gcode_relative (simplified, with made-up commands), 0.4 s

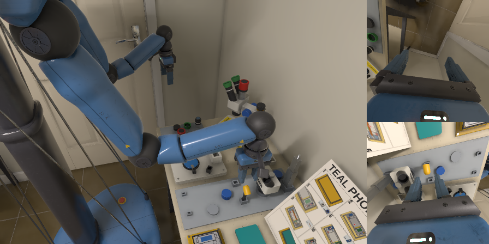R 518 -342 149, 1 0 -100, -99 14 -1, 35. L 457 335 162, 0 0 -100, 0 100 0, 94. Base. Camera 160 -731 801, 26 72 -65, 94 -35 -1

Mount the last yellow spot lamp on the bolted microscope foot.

T1 G91 G1 X0.8 Y-6.8 Z-23.0 A0.1 B0.8 C1.4 S35.1
